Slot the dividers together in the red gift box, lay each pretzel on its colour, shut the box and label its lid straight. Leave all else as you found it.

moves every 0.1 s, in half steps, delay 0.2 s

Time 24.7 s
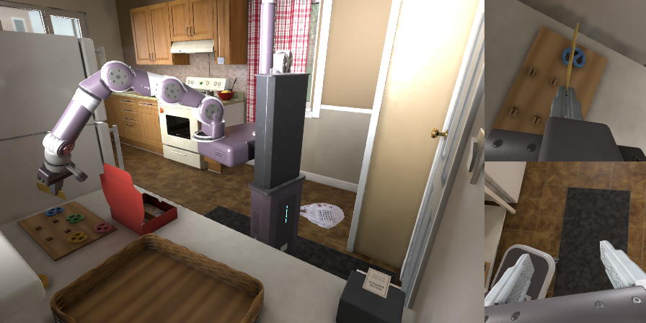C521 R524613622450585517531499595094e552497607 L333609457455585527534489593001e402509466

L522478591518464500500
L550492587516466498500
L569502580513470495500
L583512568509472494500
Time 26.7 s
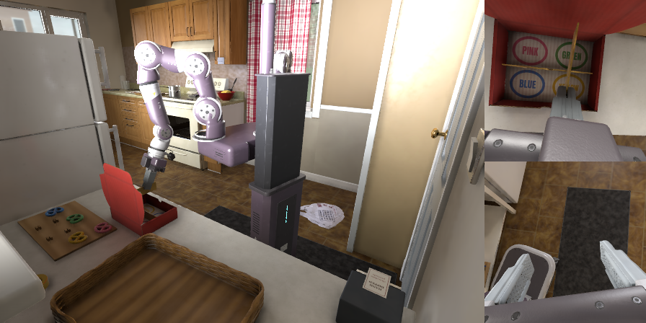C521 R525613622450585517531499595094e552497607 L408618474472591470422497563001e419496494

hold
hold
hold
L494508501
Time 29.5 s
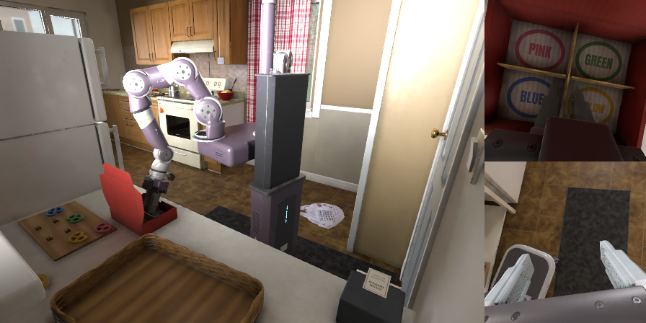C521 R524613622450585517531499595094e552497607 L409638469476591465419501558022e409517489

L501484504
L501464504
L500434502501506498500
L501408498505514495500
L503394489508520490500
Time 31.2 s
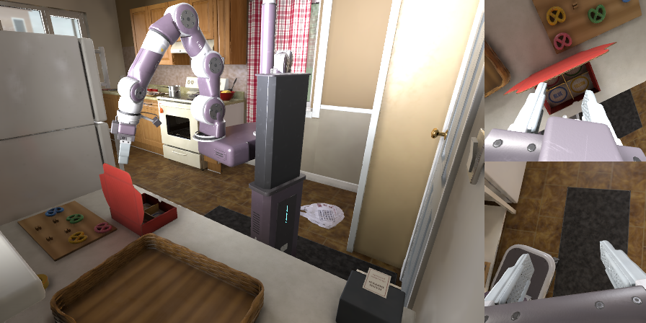C521 R524613622450585517531499595094e552497607 L396576450471596503472489595052e446471481

L411524458506538507500
L426550460501536504500
L438580466495536505500
L446602474489532507500
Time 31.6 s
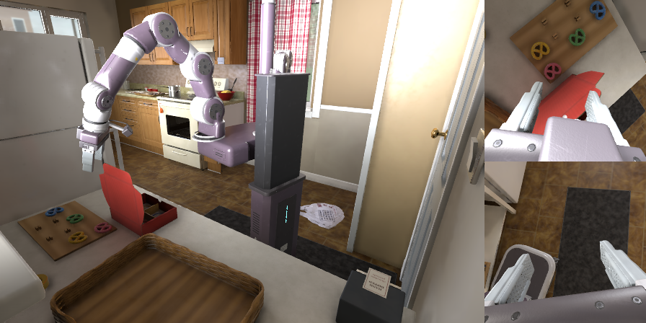C521 R524613622450585517531499595094e552497607 L378579441468594515495482598063e435478471

L454610480487528507500
L461612485485524508500
L466612486486522510500
L471612491485520508500
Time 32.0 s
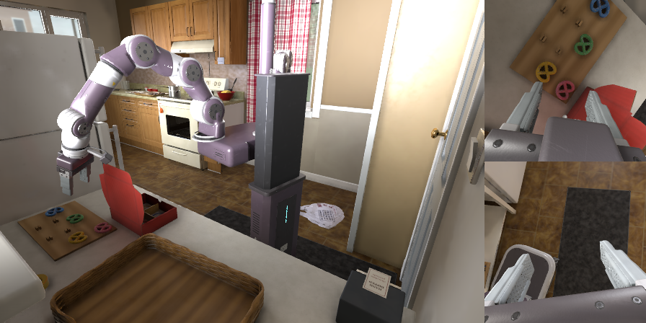C521 R524613622450585517531499595094e552497607 L367598435469593518519487597063e422495460

L478606493487518507500
L487584497489512505500
L494554499493506504500
L500528502
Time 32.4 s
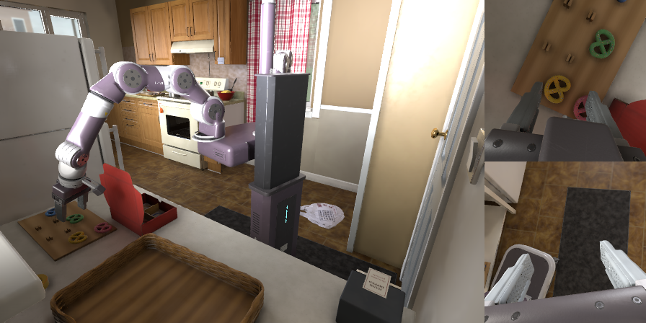C521 R524613622450585517531499595094e552497607 L361621432468593515534497594063e414513455

hold
hold
hold
L497512505
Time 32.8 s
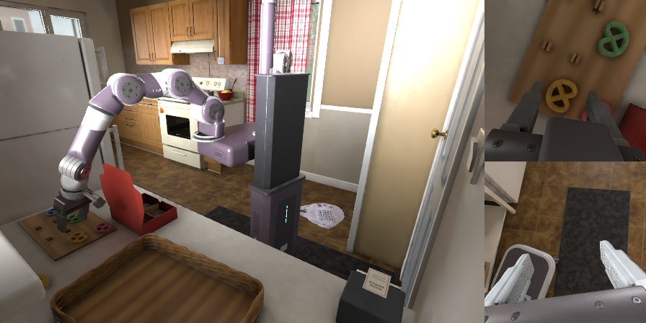C521 R524613622450585517531499595094e552497607 L360628431467593513537500593063e412519454

L493526504
L493546504
L495556503
L497550505e488554484
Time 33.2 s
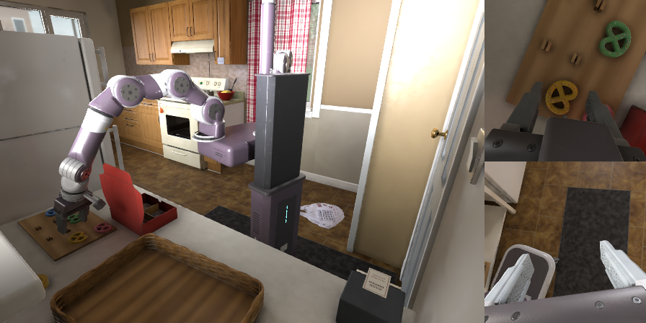C521 R524613622450585517531499595094e552497607 L359631431467593513537500593063e411523453

L499532504e493538487
L501516504e498526490
Le500518492
L503504505500500500497
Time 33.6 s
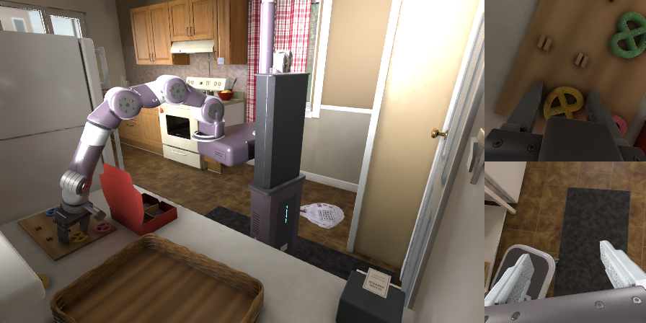C521 R524613622450585517531499595094e552497607 L358640431467593513537500593063e409529452

hold
L503504505500500500497
hold
L501504504500500500497
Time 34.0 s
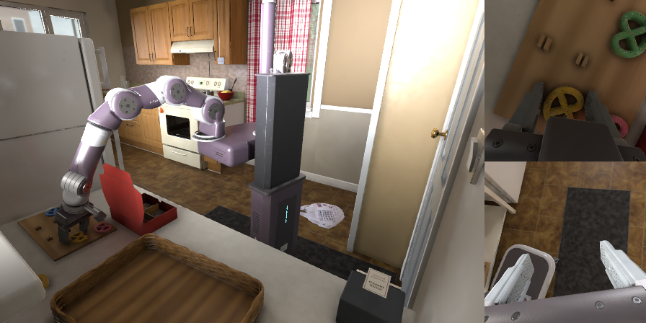C521 R524613622450585517531499595094e552497607 L358640431467593513537500593060e409529452

hold
L501504506500500500497
hold
hold
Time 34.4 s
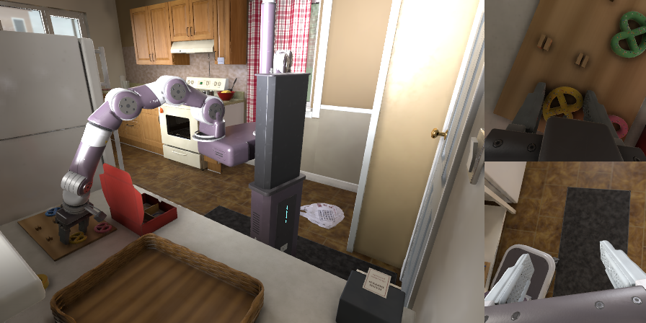C521 R525613622450585517531499595094e552497607 L358640431466593513537500593054e409530452

hold
L503498505
L503484505
L504456507500494500500
L505424511502484501500
L508402517504478501500
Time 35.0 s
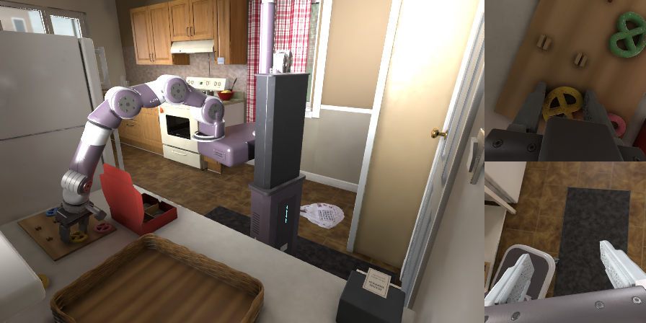C521 R524613622450585517531499595094e552497607 L358638432466593513536500593054e410528453

L512392522506476501500
L514388525506476501500
L515388529506476501500
L518388531506476501500
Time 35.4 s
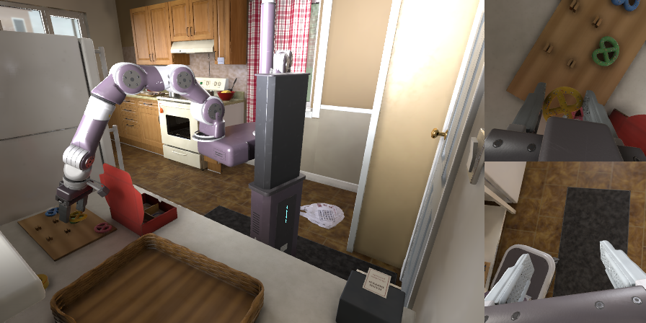C521 R525613622450585517531499595094e552497607 L360618434464593510521498598054e414511457

L519390535508474498500
L522392540508474498500
L526396547508472498500
L535406557509470496500
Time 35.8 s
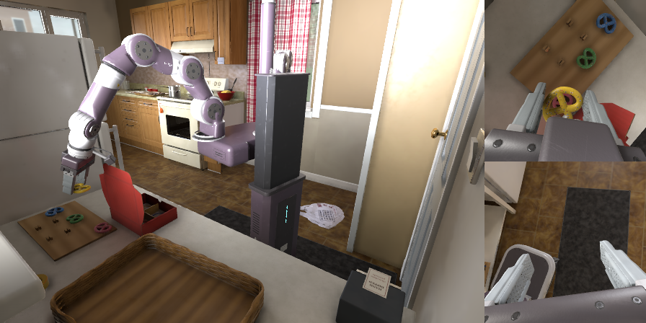C521 R524613622450585517531499595094e552497607 L364595440462592507503494600054e422492465

L541420568509468494500
L550442576508464492500
L560468584506462490500
L567500580504462493500
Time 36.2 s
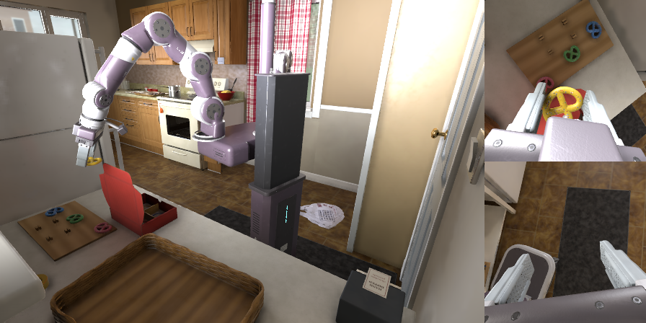C521 R524613622450585517531499595094e552497607 L371577452462592503481489597054e434476478

L571528569503462495500
L566554558501462498500
L557574548498462499500
L548592536495464495500
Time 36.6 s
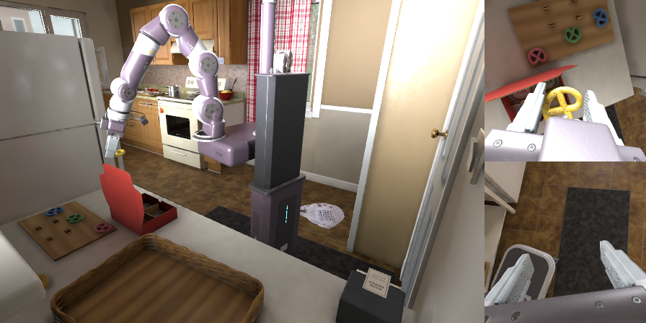C521 R525613622450585517531499595094e552496607 L386580467465594494451487586054e444469490

L540604527492468494500
L530608523492472494500
L526608522493474496500
L519606520493474496500
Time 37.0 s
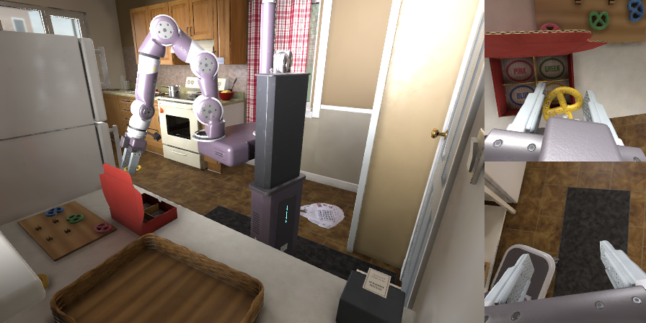C521 R524613622450585517531499595094e552496607 L395601473472594482432494573054e432480491

L513604519493476496500
L508588515493482498500
L504562509496488499500
L501534506
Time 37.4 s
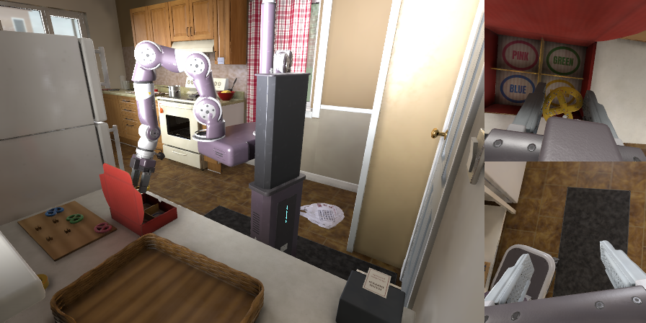C521 R524613622450585517531499595094e552496607 L399620475478594473421500562054e420494494

L499514506
hold
hold
hold
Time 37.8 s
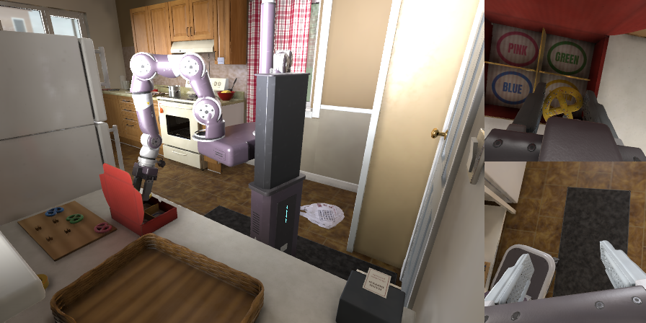C521 R525613622450585517531499595094e552497607 L399627476479593471419500559054e415503496

hold
L498514500500498498500
L498530499
L498552500
L499562502
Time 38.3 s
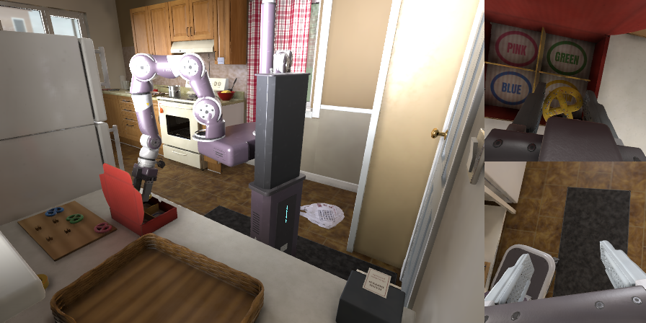C521 R525613622450585517531499595094e552497607 L399629475480593471419501558054e414504496

L499554504
L499536504500500500505
L501518504
hold
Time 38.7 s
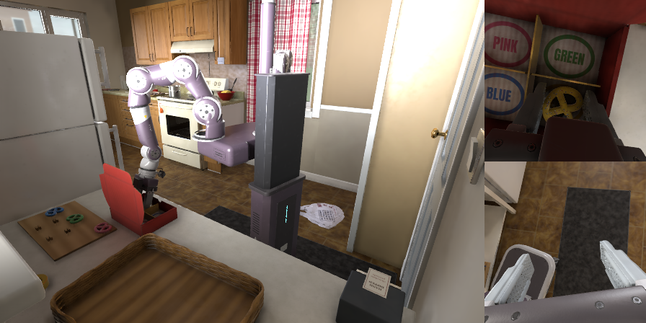C521 R524613622450585517531499595094e552497607 L399640475481594471418501558059e410517495

hold
hold
hold
L499484504e514488490
Re499492486 L499464504e518466487
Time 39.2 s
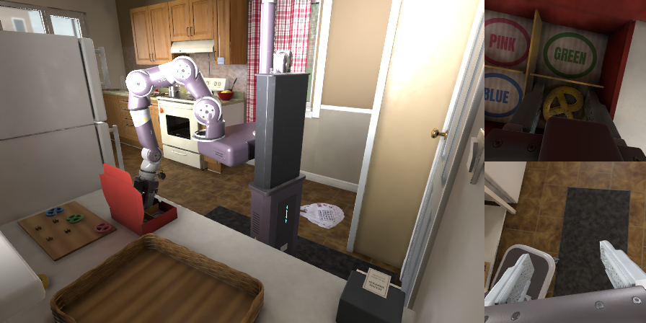C521 R524613622450585517531499595094e552497607 L399641475480594471418501558059e410517495

L500432502500504498500
L503408497501510496500
L509394487505520495500
L515390478508530492500
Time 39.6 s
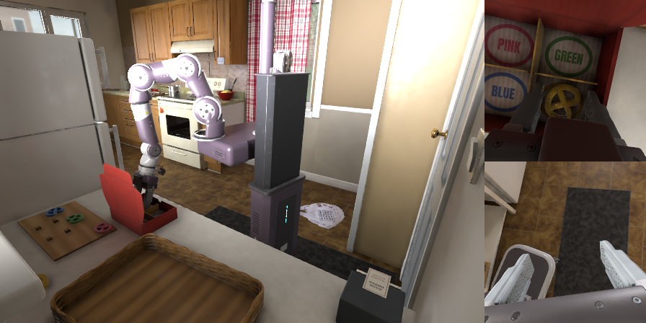C521 R524613623450585517531499595094e552497607 L399633475480594471419501559059e413510495

L520390470508536492500
L520392466508536492500
L516394463509536494500
L511394460508536498503
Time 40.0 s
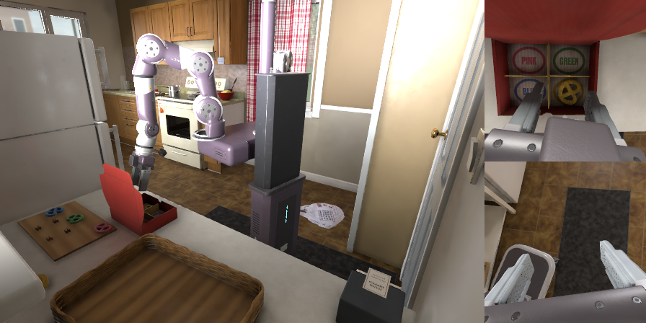C521 R524613622450585517531499595094e552497607 L402611471480596480432501573059e426487489

L504394456507536502500
L495398454505536505500
L481410449504538509500
L468428446501540512500
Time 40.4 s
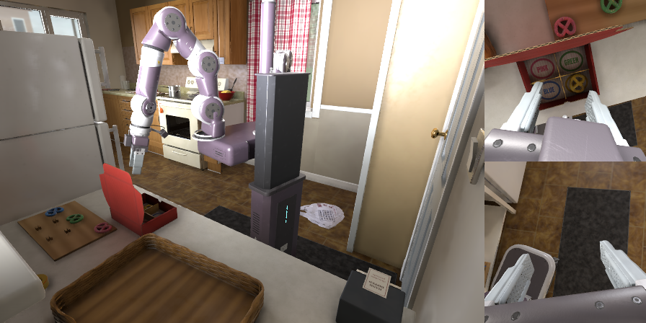C521 R524613622450585517531499595094e552497607 L404589462476597492453496588062e444470486

L459452444497540511500
L460472446494540508500
L467488450493540506500
L472496453493538504500
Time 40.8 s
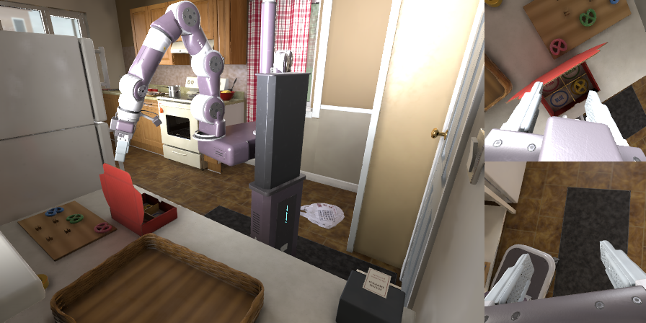C521 R524613622450585517531499595094e552497607 L398573449468595502483493598062e450468483

L475504459493538504500
L474510463493540504500
L475520467495540503500
L477526473495540503500
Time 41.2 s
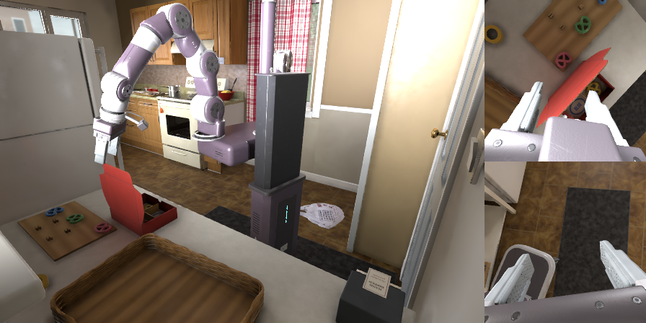C521 R524613622450585517531499595094e552497607 L392572440467594507509496600062e447471477

L476536479495540503500
L476546487495538503500
L477562499497540503500
L476576510499540504500
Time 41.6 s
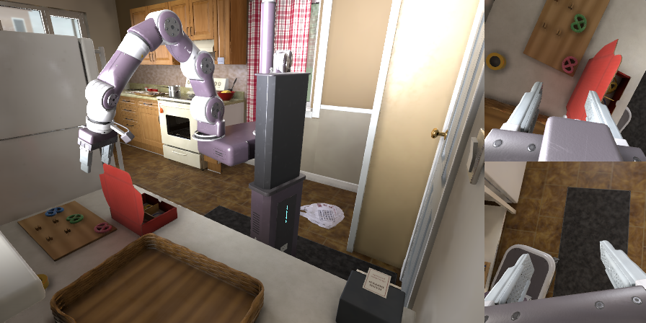C521 R524613622450585517531499595094e552497607 L387579433468594514541500591062e438479466

L476592520499538504500
L477604530501536504500
L479608538503534503500
L482610544505530505500
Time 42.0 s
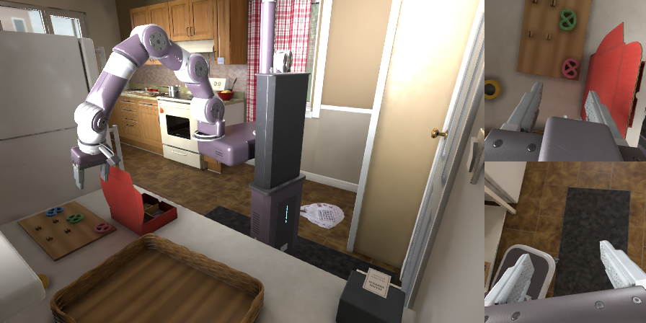C521 R524613622450585517531499595094e552497607 L382593434471593522562501578062e431488459

L484608543505526505500
L487602538503522503500
L493578529502516501500
L498552519500508502500
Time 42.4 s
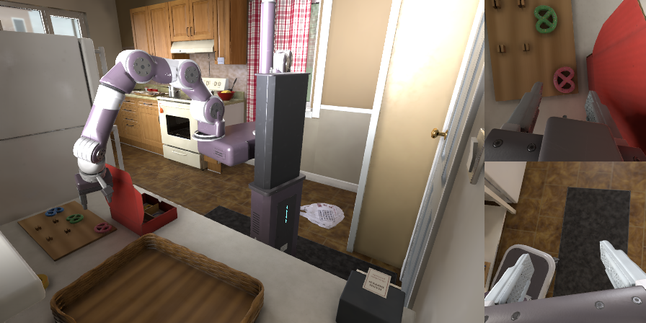C521 R524613622450585517531499595094e552497607 L378615441475591532579500562062e421505454

L500524508500502502500
L501508504
hold
hold
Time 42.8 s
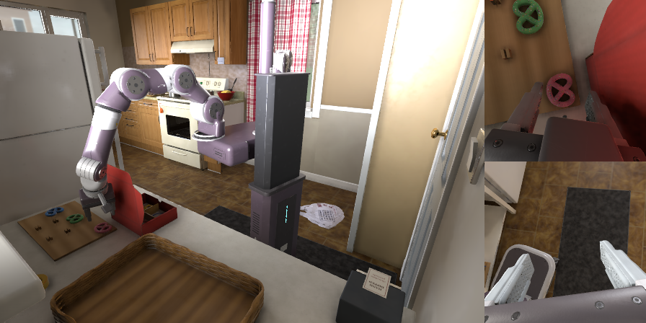C521 R524613622450585517531499595094e552497607 L377627445477591535583500555062e417515452

L497512505
L496526507
L494546508
L493556506
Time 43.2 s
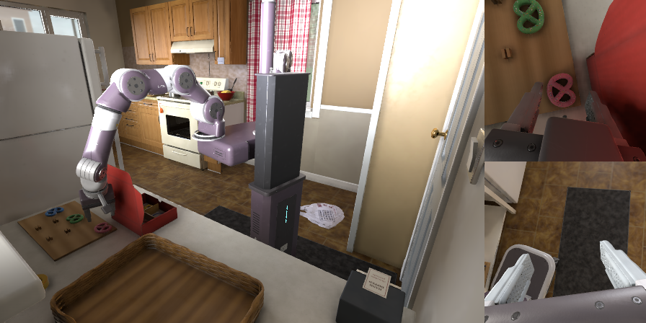C521 R524613622450585517531499595094e552497607 L377628445476591535583500556062e417516452

L497550505
L501532504
L501514504
hold
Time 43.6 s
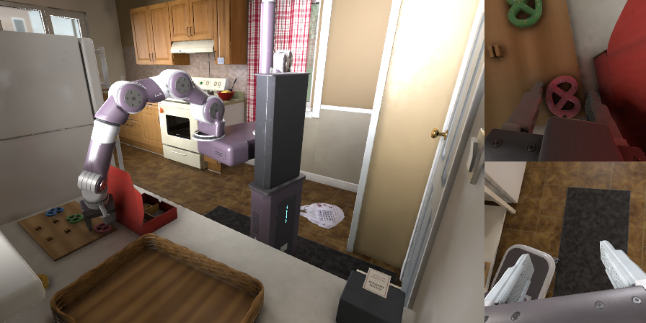C521 R524613622450585517531499595094e552497607 L376638445477591535583500555062e414525450

L501504504498500500497
hold
L501504504498500500497
hold
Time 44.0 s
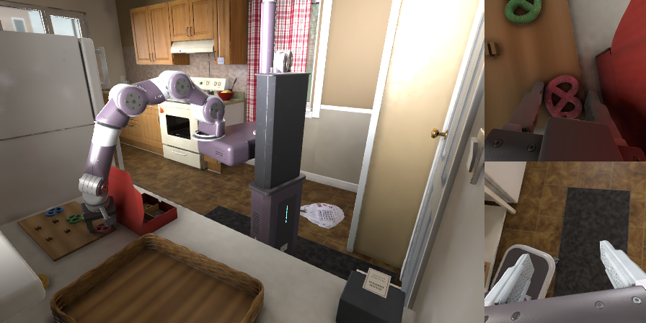C521 R525613623450585517531499595094e552497607 L376640445477591535583500556060e414526450

L499504502500500500497
hold
L499504502499500502497
hold
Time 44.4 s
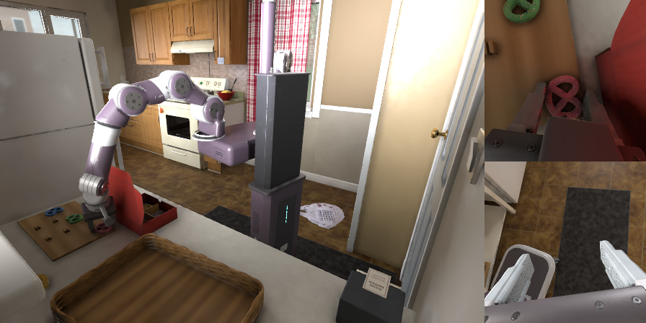C521 R525613622450585517531499595094e552497607 L376640445477591535583500556054e414526450

L501496504
L499482504
L497456503498496499500
L494426501495490497500
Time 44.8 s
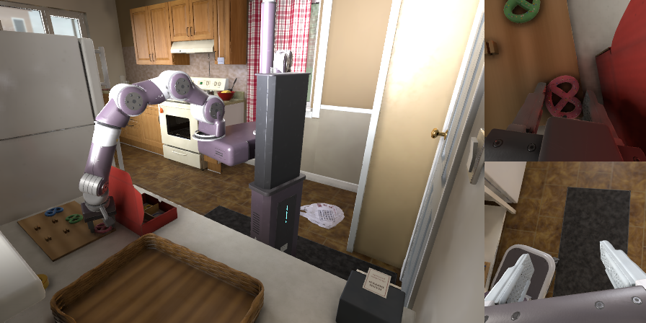C521 R524613622450585517531499595094e552497607 L376640445476591535583500556054e414526450

L489404499495486495500
L485392499494482493500
L484388500494480493500
L482386500494478493500
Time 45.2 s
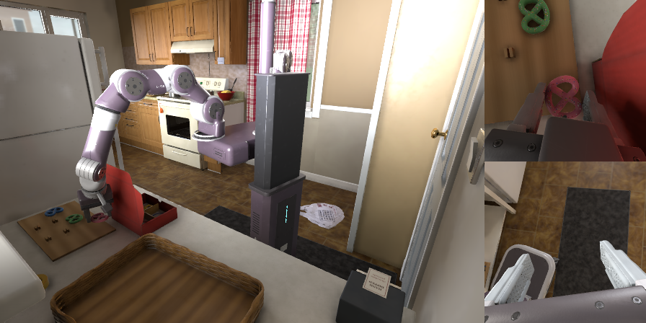C521 R524613622450585517531499595094e552497607 L374626445476592531580501561054e416513454

L484386502496474491500
L489384505496470491500
L494390510496468493500
L499402515496464493500
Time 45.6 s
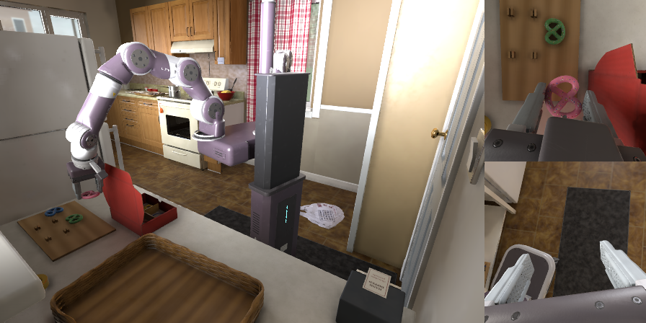C521 R524613622450585517531499595094e552497607 L371603444476594523568500573054e421495462

L507416519498462492500
L512430522501460494500
L516446525501460496500
L523456527501460496500
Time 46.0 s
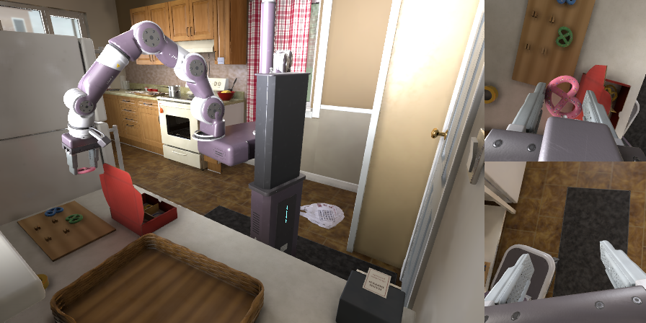C521 R524613622450585517531499595094e552497607 L371582446476596514548499588054e428481472

L529466532501460496500
L531474536501462498500
L536484538502462500500
L543492541500462502500
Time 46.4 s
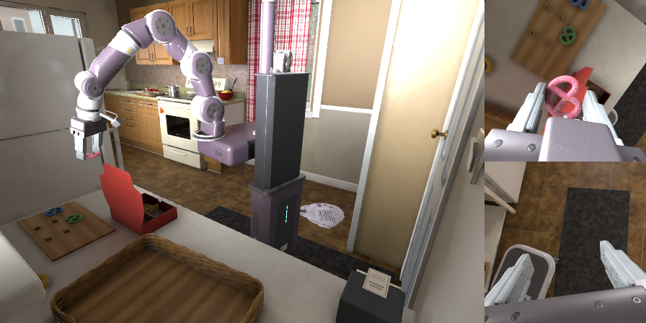C521 R524613622450585517531499595094e552497607 L375572451475596507520498598054e436474479

L550504543497462503500
L558520543495462505500
L561542537493462506500
L558564525493462506500
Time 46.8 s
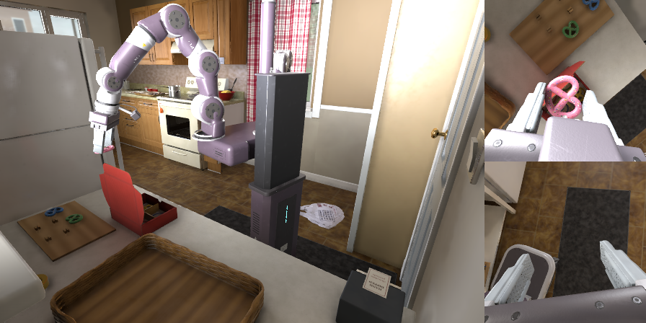C521 R524613622450585517531499595094e552497607 L385571459471596498489499599054e448468489

L548582511493462506500
L542594494495460505500
L541602475495460503500e421548445
L539602468494458501500e419566438
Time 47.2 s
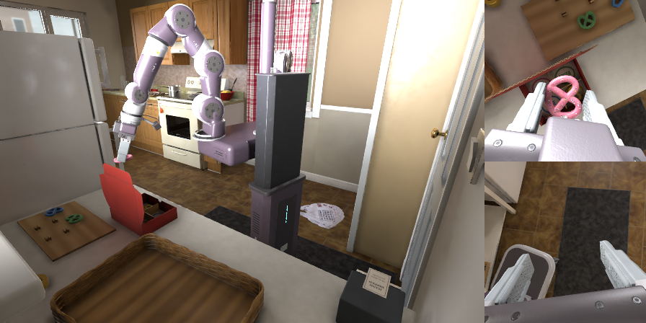C521 R525613623450585517531499595094e552497607 L396583463469594487466502594054e447469489

L533600467495460505500e421580431
L531602466497460505500
L527598467498462507500
L523594468498462507500
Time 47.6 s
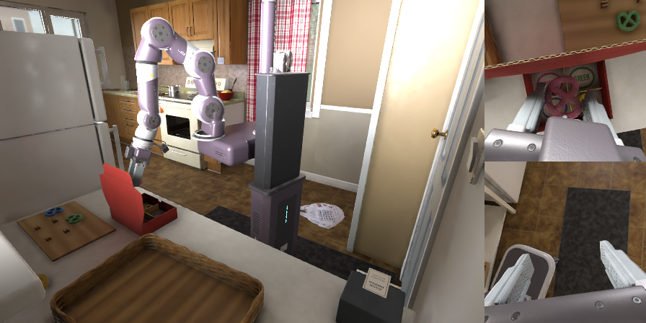C521 R524613622450585517531499595094e552497607 L404604456472593476441503581054e430481479

L517578475497468505500
L509556487497478503500
L503530495497488503500
L502512500499494502500
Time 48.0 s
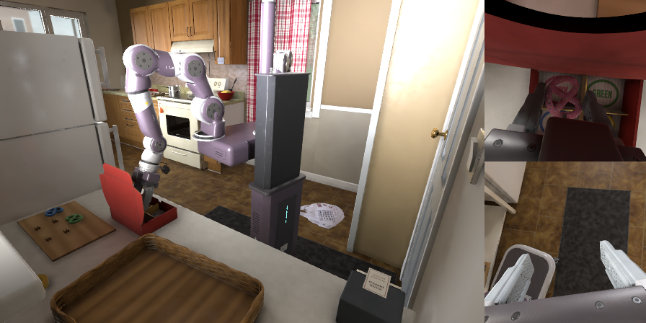C521 R524613622450585517531499595094e552497607 L409623450475591468422501563054e420500469

hold
hold
hold
L497514505
